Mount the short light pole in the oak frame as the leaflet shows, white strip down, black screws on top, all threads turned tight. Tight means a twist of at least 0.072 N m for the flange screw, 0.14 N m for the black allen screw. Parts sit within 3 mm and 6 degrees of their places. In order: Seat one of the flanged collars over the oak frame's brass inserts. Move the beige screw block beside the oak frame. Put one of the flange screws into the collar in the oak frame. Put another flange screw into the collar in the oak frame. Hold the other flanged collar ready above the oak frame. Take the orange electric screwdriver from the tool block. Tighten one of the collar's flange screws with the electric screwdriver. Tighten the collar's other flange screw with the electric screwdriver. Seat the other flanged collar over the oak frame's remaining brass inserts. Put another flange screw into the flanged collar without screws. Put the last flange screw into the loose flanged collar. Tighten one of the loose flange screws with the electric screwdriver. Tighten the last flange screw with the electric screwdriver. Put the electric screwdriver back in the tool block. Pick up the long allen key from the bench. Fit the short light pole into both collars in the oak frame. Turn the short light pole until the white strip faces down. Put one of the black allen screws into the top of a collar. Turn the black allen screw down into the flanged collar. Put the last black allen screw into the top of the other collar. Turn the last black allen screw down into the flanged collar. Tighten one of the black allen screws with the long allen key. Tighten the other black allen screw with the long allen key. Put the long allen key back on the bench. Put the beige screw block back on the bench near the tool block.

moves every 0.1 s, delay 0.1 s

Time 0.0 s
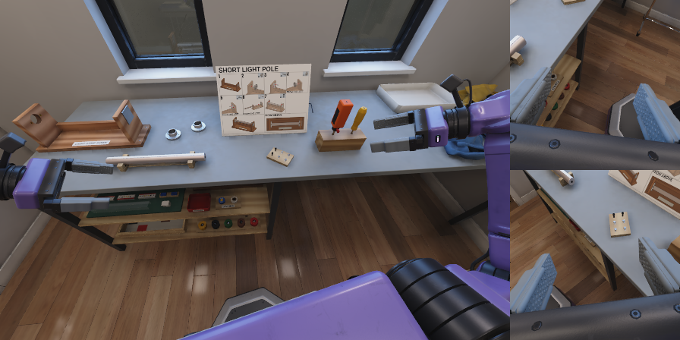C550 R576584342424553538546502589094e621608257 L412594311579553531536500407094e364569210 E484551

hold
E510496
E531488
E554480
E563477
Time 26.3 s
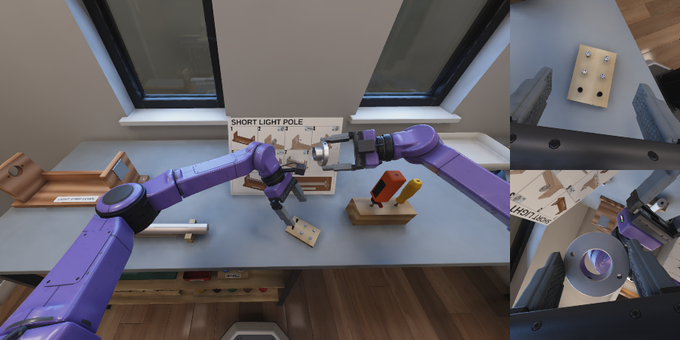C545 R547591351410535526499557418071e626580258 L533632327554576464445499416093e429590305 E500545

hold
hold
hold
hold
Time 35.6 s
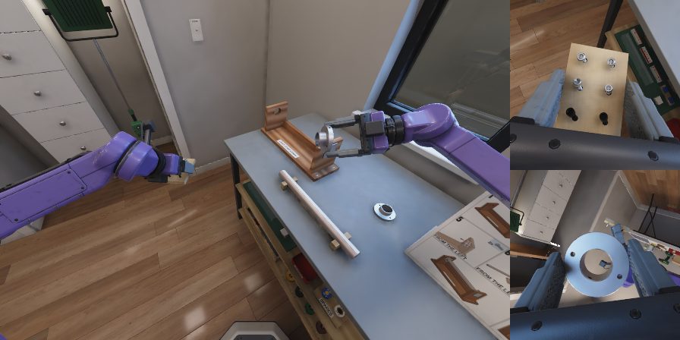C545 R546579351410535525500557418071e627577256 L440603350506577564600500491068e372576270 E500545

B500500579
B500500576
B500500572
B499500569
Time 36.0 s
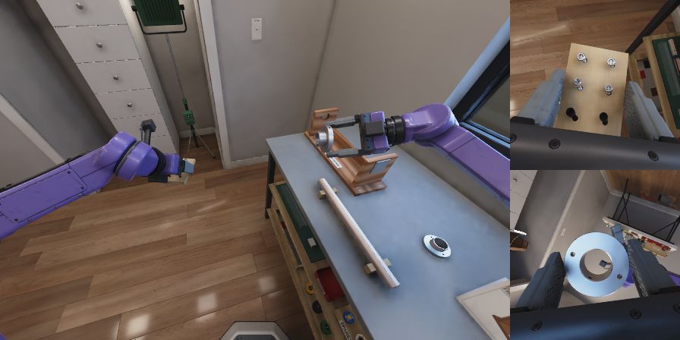C545 R547578351410535525500557418071e627577257 L440603350506577564600500491068e372576269 E500545

L501499500 B499500565
B500500560
B500500554
R501500500 L501500500 B500500549
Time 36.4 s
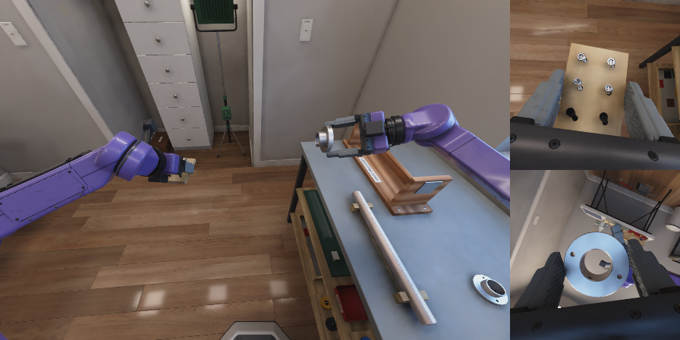C545 R547578351410535525500557418071e626577258 L440603350506577564600500491068e372576269 E500545

B500500544
B500500538
R501499499 B500500532
B500500525
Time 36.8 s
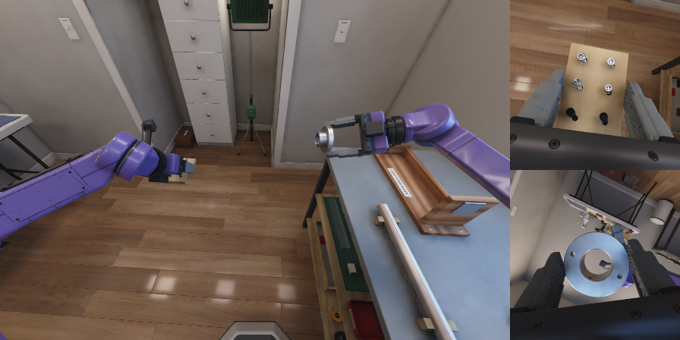C545 R547578351410535525500557418071e626577259 L441603350506577564600500491068e371576268 E500545

B500500519
R501500500500501500500 L501500500 B500500513
R502500499 L502499500
B502500501
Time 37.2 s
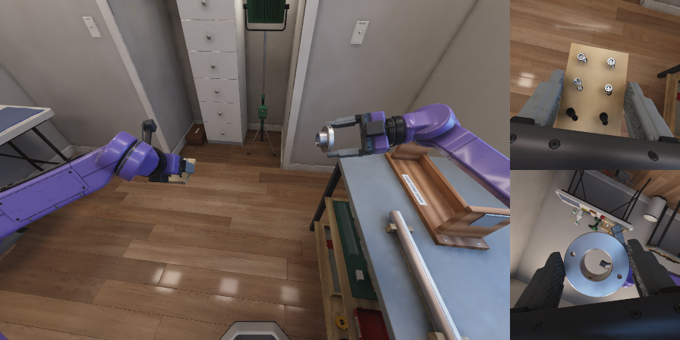C545 R547578351410535525499557418071e626577260 L441603350506577564600500491068e371576267 E500545

L501499500 B508500500
B516500500
B524500499
B531500499
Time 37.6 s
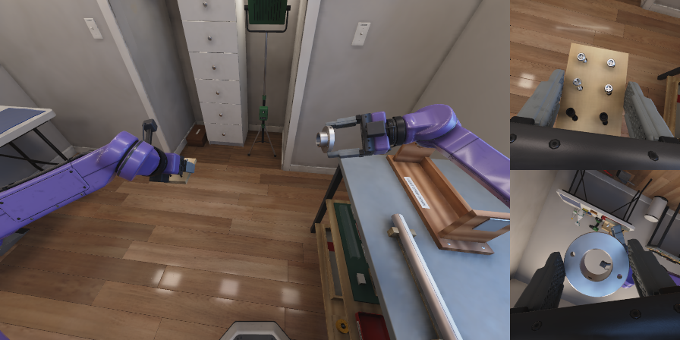C544 R547578351410535526499557418071e626577260 L441603351506576564600500491068e371576266 E500545

B537500499
R500500501 B544500500
L500500500500501500500 B550500500
B556500500
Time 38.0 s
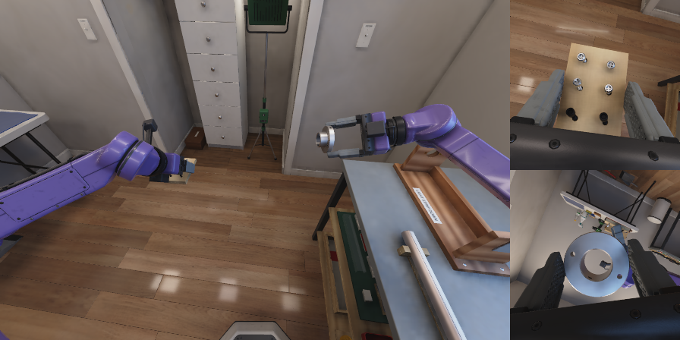C544 R547578351410535526499557418071e625577258 L441603351506577564600500491068e371576265 E500545

B560500500
B564500501
B568500501
B571500501
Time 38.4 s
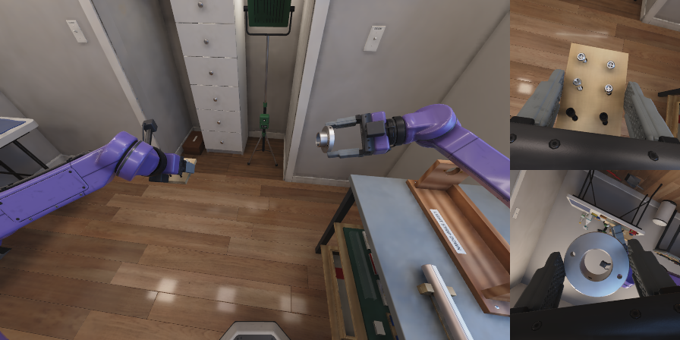C545 R547578351410535526499557418071e626577256 L441603350507577564600500490068e371576263 E500545

B572500501
B573500501
B573500501
B573500501
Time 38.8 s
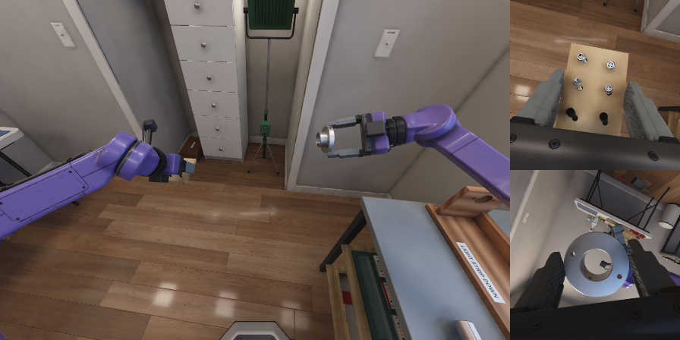C545 R547578351410535526499557418071e626577256 L441603350507577564600500490068e371576262 E500545

B572500501
B569500501
B566500501
B563500501
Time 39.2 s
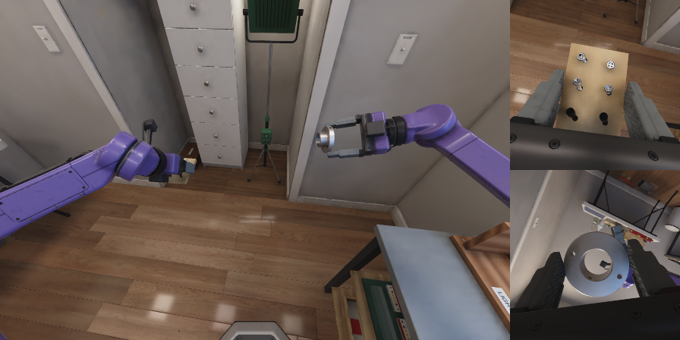C545 R547579351410535526499557418071e626577256 L441603350507577564600500490068e371576262 E500545

B558500501
B553500501
B547500500
B541500500
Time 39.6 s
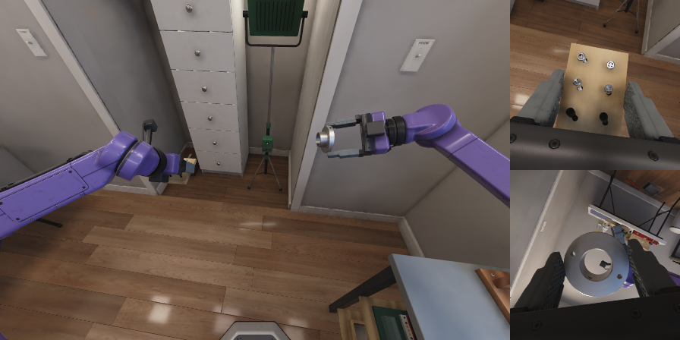C545 R547579351410535526499557418071e626577257 L441603350507577564600500490068e371576263 E500545

B534500500
B528500501
B520500500
B513500500
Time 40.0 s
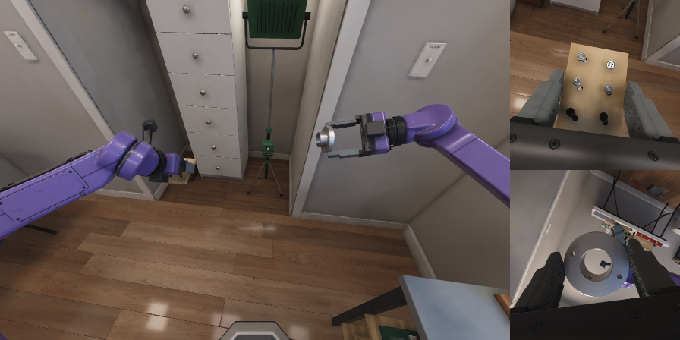C545 R547579351410535526499557418071e626577258 L441603350507577564600500490068e371576265 E500545

hold
B501500497
B500500492
B502500484
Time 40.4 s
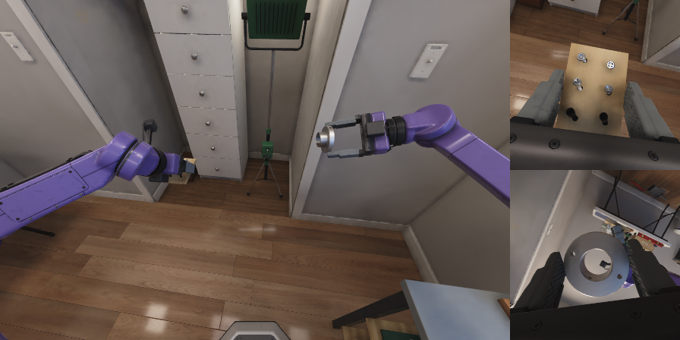C545 R547578351410535526499557418071e626577261 L441603350507577564600500490068e371576266 E500545

B504500477
B505500470
R502500500 L501500501 B505500464
B506500458
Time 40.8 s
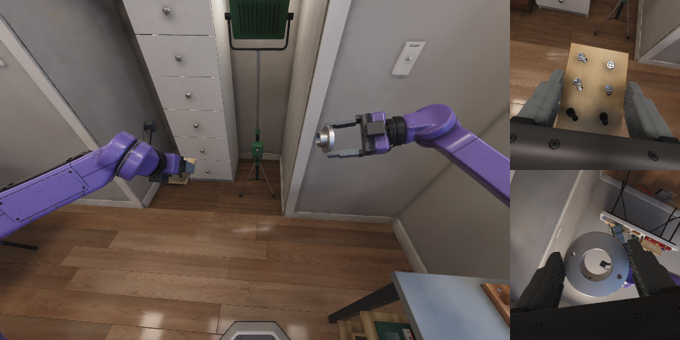C545 R547579351410535526499557418071e625577261 L441603350507577564600500490068e370576264 E500545

L501499499 B507500453
B508500447
L501500501 B508500441
B509500436
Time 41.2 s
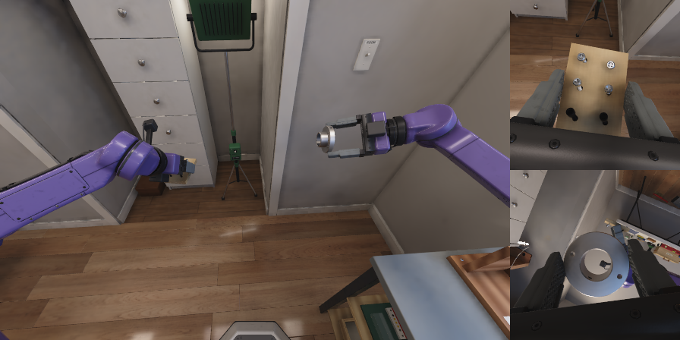C545 R547578351410535526499557418071e625577262 L441603350507577564600500490068e370576263 E500545

R501499499 B510500432
L501499499 B511499428
B511499424
R501500499 B511499421
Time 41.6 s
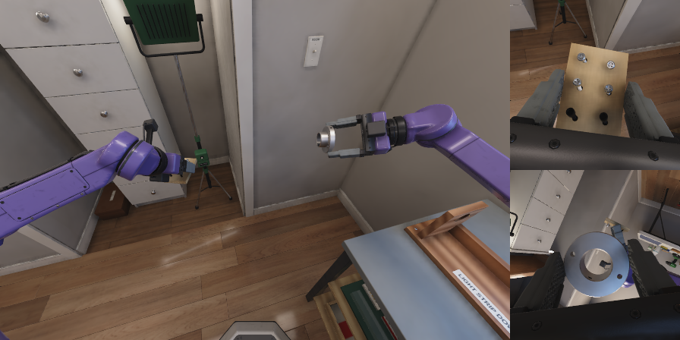C545 R548578351410535526499557418071e624577263 L441603351507577564600500490068e369576263 E500545

B512499419
L501499499 B512499417
B512499415
B512499413
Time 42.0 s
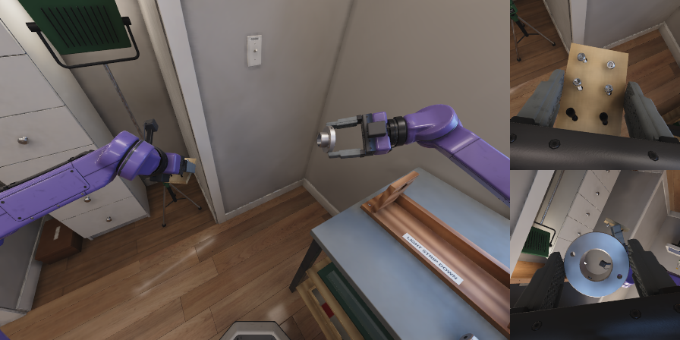C545 R548579351410535526499557418071e624577263 L441603351507577564600500490068e369576262 E500545

B513499412
B513499412
B513499413
B513499414
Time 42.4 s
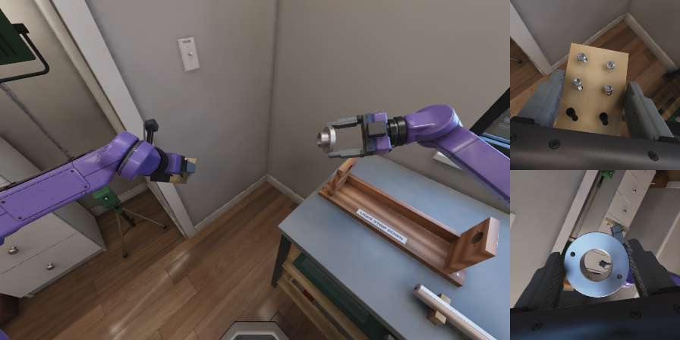C545 R548579351410535526499557418071e624577263 L441603351507577564600500490068e369576262 E500545

B512499415
B512499417
B512499420
B511499423
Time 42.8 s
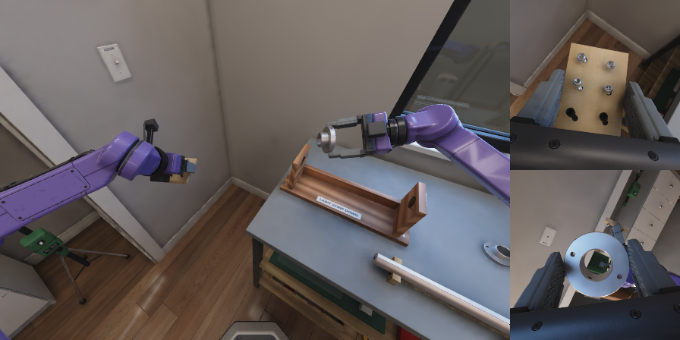C545 R548579351410535526499557418071e624577263 L441603351507577564600500490068e369576263 E500545

B510499426
B510499431
B510499436
R499499500 B509499440
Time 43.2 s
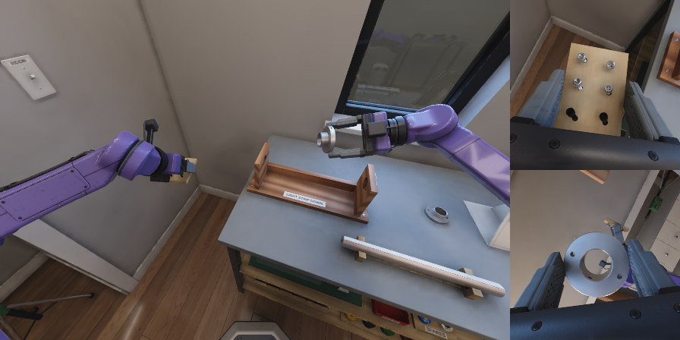C545 R548578351410535526499557418071e625577262 L441603351507577564600500490068e370576264 E500545

B508499445
L499499499 B507499450
B506499456
B506499462
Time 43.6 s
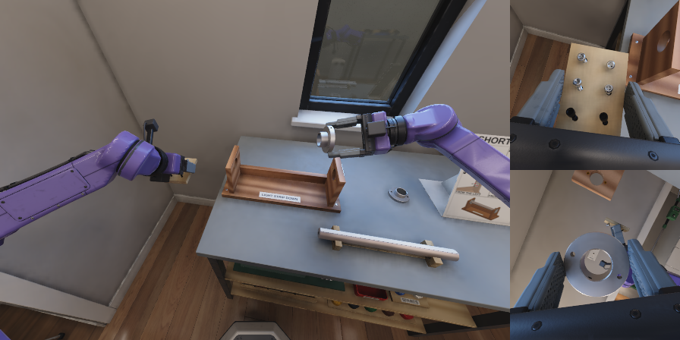C545 R547578351410535526499557418071e625577261 L441603350507577564600500490068e370576264 E500545

R499500500 B505500468
L499500500 B504500475
B502500481
R499499499 B502500488
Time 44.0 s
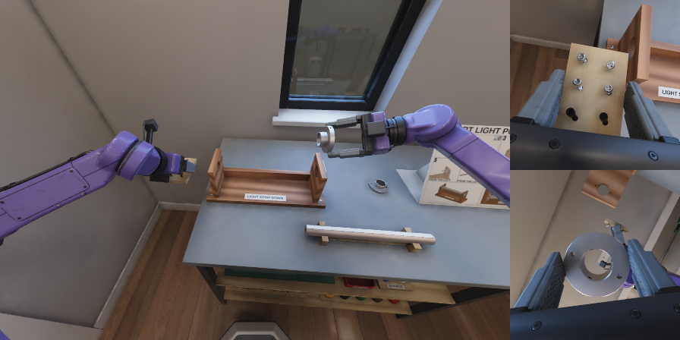C545 R547579351410535526499557418071e625577260 L441603350507577564600500490068e370576266 E500545

L498499498 B501500494
R499499500
hold
hold
